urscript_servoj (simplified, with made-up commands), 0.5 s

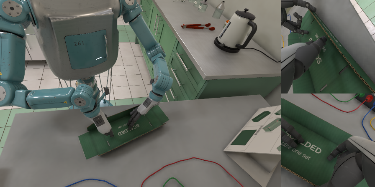R joints 49 28 -57 103 39 -79 69, 479 -66 28, -25 33 -91, 96 -6 -28, 48, tips 18 3 124, 15 88 125, 6 44 74. L joints 47 24 -43 86 58 -78 -56, 519 129 9, 19 18 -97, -3 98 18, 29, tips 56 -104 75, 27 -143 97, 6 -151 104. Torso joints 307. Base. Camera 824 -227 695, -50 46 -74, 55 82 14
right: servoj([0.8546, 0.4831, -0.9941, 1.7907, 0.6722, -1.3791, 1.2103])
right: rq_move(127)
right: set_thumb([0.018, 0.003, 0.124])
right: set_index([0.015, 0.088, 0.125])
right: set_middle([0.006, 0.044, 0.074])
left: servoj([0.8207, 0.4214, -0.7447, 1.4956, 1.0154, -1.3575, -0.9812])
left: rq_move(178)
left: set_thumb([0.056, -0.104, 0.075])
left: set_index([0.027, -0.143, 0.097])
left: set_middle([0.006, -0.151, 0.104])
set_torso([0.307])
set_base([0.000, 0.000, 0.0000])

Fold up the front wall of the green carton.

right: servoj([0.8430, 0.4764, -1.0022, 1.7576, 0.6747, -1.3613, 1.1960])
right: rq_move(126)
right: set_thumb([0.016, 0.007, 0.125])
right: set_index([0.015, 0.097, 0.124])
right: set_middle([0.006, 0.044, 0.075])
left: servoj([0.9348, 0.4085, -0.7598, 1.5292, 1.0253, -1.5271, -0.9183])
left: rq_move(203)
left: set_index([0.027, -0.144, 0.097])
left: set_middle([0.010, -0.133, 0.119])
set_base([0.000, 0.000, 0.0003])
